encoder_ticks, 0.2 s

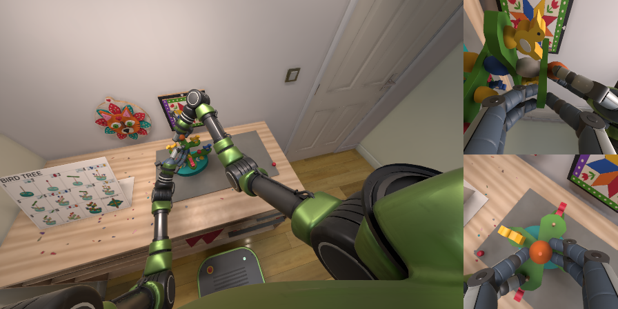R joints -18 46 71 49 -108 74, 693 84 271, 31 29 -90, 69 -72 1, 25, tips 0 -23 145, 12 20 146, -12 20 146. L joints -1 -1 91 146 -51 47, 637 89 241, 82 -57 0, 0 0 100, 5, tips 0 12 144, 12 -10 146, -12 -10 146. Torso joints 695. Base. Camera 107 -19 842, 58 -16 -80, -26 -97 0
1845,2572,2855,2602,822,2890,25,0,-23,145,12,20,146,-12,20,146,2040,2032,3086,3712,1468,2577,5,0,12,144,12,-10,146,-12,-10,146,695,0,0,2048

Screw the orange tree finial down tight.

1803,2502,2989,2475,987,3157,10,0,-16,143,12,15,145,-12,15,145,2040,2032,3086,3712,1469,2577,0,0,-14,131,12,15,132,-12,16,131,695,0,0,2048
